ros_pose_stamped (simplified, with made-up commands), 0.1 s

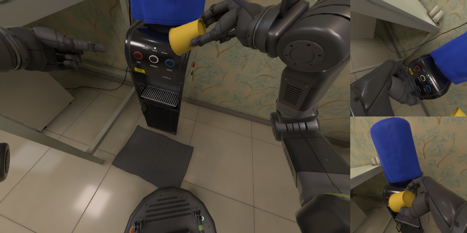R 570 -120 979, 46 68 -57, 88 -42 21, 46, tips 15 15 125, 24 76 125, 6 76 125, -9 40 62, -22 39 56. L 571 143 947, 48 -78 -40, -71 -61 34, 56, tips 15 2 125, 15 -95 125, 6 -44 75, -10 -41 66, -21 -39 60. Base. Head -8 38. Camera 251 -12 1114, 51 -11 -85, -13 -99 5
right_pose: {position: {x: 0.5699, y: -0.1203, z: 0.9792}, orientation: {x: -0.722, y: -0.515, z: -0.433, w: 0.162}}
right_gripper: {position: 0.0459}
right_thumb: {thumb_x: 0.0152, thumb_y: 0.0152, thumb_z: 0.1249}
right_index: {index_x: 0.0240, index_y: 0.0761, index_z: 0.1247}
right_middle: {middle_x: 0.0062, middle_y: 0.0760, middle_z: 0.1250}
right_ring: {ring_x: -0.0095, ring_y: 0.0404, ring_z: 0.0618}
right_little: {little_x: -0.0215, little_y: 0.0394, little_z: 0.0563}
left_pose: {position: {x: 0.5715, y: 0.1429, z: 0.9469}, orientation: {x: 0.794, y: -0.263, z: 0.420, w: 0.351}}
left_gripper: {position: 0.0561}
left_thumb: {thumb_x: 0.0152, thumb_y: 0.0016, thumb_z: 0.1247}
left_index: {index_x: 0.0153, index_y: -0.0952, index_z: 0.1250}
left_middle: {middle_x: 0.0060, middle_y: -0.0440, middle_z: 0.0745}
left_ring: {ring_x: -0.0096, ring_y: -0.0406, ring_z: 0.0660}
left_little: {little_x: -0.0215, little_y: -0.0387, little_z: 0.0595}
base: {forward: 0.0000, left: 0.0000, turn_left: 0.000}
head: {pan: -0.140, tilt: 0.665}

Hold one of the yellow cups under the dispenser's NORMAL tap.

right_pose: {position: {x: 0.5761, y: -0.1039, z: 0.9601}, orientation: {x: -0.704, y: -0.484, z: -0.476, w: 0.210}}
right_gripper: {position: 0.0311}
right_thumb: {thumb_x: 0.0153, thumb_y: 0.0175, thumb_z: 0.1247}
right_index: {index_x: 0.0239, index_y: 0.0747, index_z: 0.1246}
right_middle: {middle_x: 0.0061, middle_y: 0.0751, middle_z: 0.1247}
right_ring: {ring_x: -0.0096, ring_y: 0.0404, ring_z: 0.0623}
right_little: {little_x: -0.0214, little_y: 0.0394, little_z: 0.0563}
left_pose: {position: {x: 0.5732, y: 0.1278, z: 0.9336}, orientation: {x: 0.789, y: -0.208, z: 0.401, w: 0.417}}
left_gripper: {position: 0.0563}
left_thumb: {thumb_x: 0.0151, thumb_y: 0.0022, thumb_z: 0.1243}
left_index: {index_x: 0.0153, index_y: -0.0959, index_z: 0.1249}
left_middle: {middle_x: 0.0060, middle_y: -0.0440, middle_z: 0.0746}
left_ring: {ring_x: -0.0098, ring_y: -0.0398, ring_z: 0.0659}
left_little: {little_x: -0.0213, little_y: -0.0386, little_z: 0.0595}
base: {forward: 0.0000, left: 0.0001, turn_left: 0.000}
head: {pan: -0.139, tilt: 0.665}
